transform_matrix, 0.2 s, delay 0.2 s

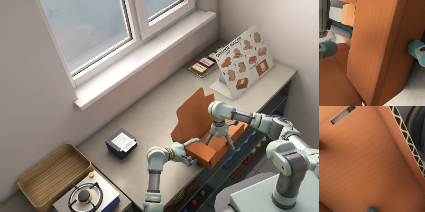R 557 -82 17, -5 -2 -100, -82 58 3, 142, tips 0 -82 147, 71 41 147, -70 42 148. L 547 74 72, 24 -83 -51, -81 12 -58, 102, tips 0 59 146, 49 -29 147, -52 -30 147. Base. Camera -311 405 1291, 70 -17 -70, -35 -93 -13
right matrix: -0.577 -0.815 -0.046 0.557 -0.816 0.578 -0.016 -0.082 0.040 0.028 -0.999 0.017; gripper: 0.142; thumb: 0.000 -0.082 0.147; index: 0.071 0.041 0.147; middle: -0.070 0.042 0.148
left matrix: -0.542 -0.806 0.238 0.547 -0.548 0.124 -0.827 0.074 0.637 -0.579 -0.509 0.072; gripper: 0.102; thumb: 0.000 0.059 0.146; index: 0.049 -0.029 0.147; middle: -0.052 -0.030 0.147
base: 0.000 0.000 0.000

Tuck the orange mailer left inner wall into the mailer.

right matrix: -0.586 -0.807 -0.081 0.555 -0.807 0.590 -0.036 -0.084 0.077 0.044 -0.996 0.004; gripper: 0.133; thumb: 0.000 -0.075 0.150; index: 0.069 0.040 0.147; middle: -0.066 0.032 0.150
left matrix: -0.481 -0.824 0.299 0.554 -0.718 0.175 -0.674 0.074 0.503 -0.539 -0.676 0.056; gripper: 0.082; thumb: 0.000 0.051 0.147; index: 0.041 -0.024 0.147; middle: -0.043 -0.025 0.147
